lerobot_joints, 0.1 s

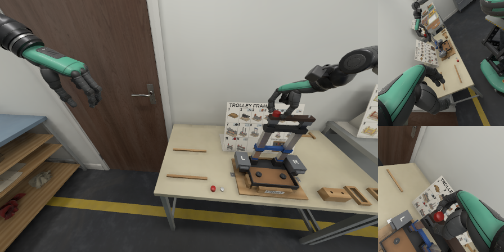R joints 102 68 -86 97 92 -64 6, 547 -288 1122, 0 1 -100, 91 41 0, 31, tips 15 24 124, 24 69 125, 7 70 126, -10 40 66, -21 39 60. L joints 71 69 -31 93 117 -106 -47, 408 335 1211, 0 0 -100, -17 99 0, 38, tips 15 -20 125, 24 -73 125, 7 -74 126, -10 -40 66, -21 -39 60. Torso joints 308. Base. Head 5 35. Camera 116 8 1376, 78 7 -62, 9 -100 -1
{"right_j1.pos": 101.6, "right_j2.pos": 67.8, "right_j3.pos": -85.7, "right_j4.pos": 96.8, "right_j5.pos": 91.5, "right_j6.pos": -64.0, "right_j7.pos": 5.9, "right_grip.pos": 32, "right_thumb_x.pos": 14.8, "right_thumb_y.pos": 24.1, "right_thumb_z.pos": 124.3, "right_index_x.pos": 23.5, "right_index_y.pos": 69.5, "right_index_z.pos": 125.5, "right_middle_x.pos": 6.8, "right_middle_y.pos": 70.4, "right_middle_z.pos": 125.8, "right_ring_x.pos": -10.0, "right_ring_y.pos": 40.4, "right_ring_z.pos": 66.0, "right_little_x.pos": -21.4, "right_little_y.pos": 39.0, "right_little_z.pos": 59.8, "left_j1.pos": 71.0, "left_j2.pos": 69.3, "left_j3.pos": -30.7, "left_j4.pos": 93.1, "left_j5.pos": 116.5, "left_j6.pos": -106.0, "left_j7.pos": -47.2, "left_grip.pos": 40, "left_thumb_x.pos": 15.4, "left_thumb_y.pos": -20.1, "left_thumb_z.pos": 124.6, "left_index_x.pos": 23.7, "left_index_y.pos": -73.3, "left_index_z.pos": 125.4, "left_middle_x.pos": 6.7, "left_middle_y.pos": -73.6, "left_middle_z.pos": 125.6, "left_ring_x.pos": -10.0, "left_ring_y.pos": -40.0, "left_ring_z.pos": 65.7, "left_little_x.pos": -21.0, "left_little_y.pos": -39.3, "left_little_z.pos": 59.7, "t1.pos": 307.5, "forward.pos": 0.0, "left.pos": 0.0, "turn_left.pos": 0.0, "pan.pos": 5.1, "tilt.pos": 34.6}

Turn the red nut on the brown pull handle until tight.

{"right_j1.pos": 101.5, "right_j2.pos": 67.8, "right_j3.pos": -85.7, "right_j4.pos": 96.8, "right_j5.pos": 91.5, "right_j6.pos": -64.0, "right_j7.pos": 5.9, "right_grip.pos": 25, "right_thumb_x.pos": 14.8, "right_thumb_y.pos": 29.1, "right_thumb_z.pos": 124.3, "right_index_x.pos": 23.5, "right_index_y.pos": 64.5, "right_index_z.pos": 125.5, "right_middle_x.pos": 5.8, "right_middle_y.pos": 64.4, "right_middle_z.pos": 124.8, "right_ring_x.pos": -10.0, "right_ring_y.pos": 40.4, "right_ring_z.pos": 66.1, "right_little_x.pos": -20.7, "right_little_y.pos": 39.1, "right_little_z.pos": 59.7, "left_j1.pos": 71.0, "left_j2.pos": 69.3, "left_j3.pos": -30.7, "left_j4.pos": 93.1, "left_j5.pos": 116.5, "left_j6.pos": -106.0, "left_j7.pos": -47.2, "left_grip.pos": 40, "left_thumb_x.pos": 15.5, "left_thumb_y.pos": -19.5, "left_thumb_z.pos": 124.6, "left_index_x.pos": 23.7, "left_index_y.pos": -73.4, "left_index_z.pos": 125.4, "left_middle_x.pos": 6.7, "left_middle_y.pos": -73.6, "left_middle_z.pos": 125.6, "left_ring_x.pos": -10.1, "left_ring_y.pos": -40.3, "left_ring_z.pos": 65.0, "left_little_x.pos": -20.8, "left_little_y.pos": -39.3, "left_little_z.pos": 59.8, "t1.pos": 307.5, "forward.pos": -0.1, "left.pos": -0.1, "turn_left.pos": 0.0, "pan.pos": 5.1, "tilt.pos": 34.6}
